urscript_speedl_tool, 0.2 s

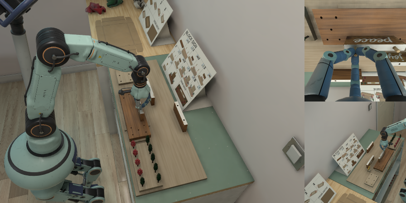R -38 895 775, 0 100 0, 27 0 96, 3, tips 0 -9 146, 9 5 146, -8 4 146. Base. Camera 1033, 2 74 67, 100 -2 0

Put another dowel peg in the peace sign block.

speedl(in_tool([0.001, 0.000, 0.036, 0.00, 0.00, 0.00]), a=5)
rq_move(255)
set_thumb([0.000, 0.000, 0.000])
set_index([0.000, 0.000, 0.000])
set_middle([0.000, 0.000, 0.000])
set_base([0.000, 0.000, 0.00])
